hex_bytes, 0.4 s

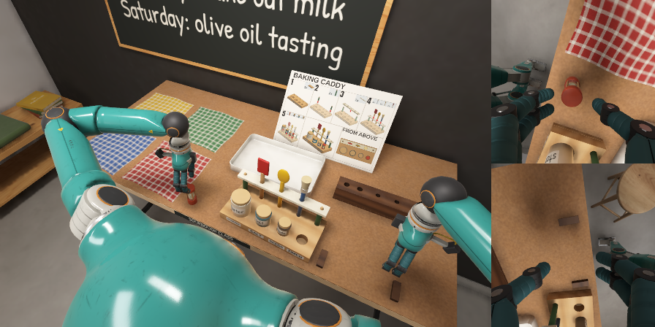R 366 660 334, -1 100 0, -56 -1 -83, 60, tips 0 -39 145, 12 38 146, -12 38 146. L -192 721 627, 0 100 0, 20 0 98, 50, tips 0 34 145, 12 -33 147, -12 -33 147. Base. Camera 828, 0 71 70, 100 0 0

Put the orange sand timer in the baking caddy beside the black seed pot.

8008008008008008008498008008008008008008008008007FC7ED90E80080080099580080F7FF8007EF7FF8007EF7FF800800800
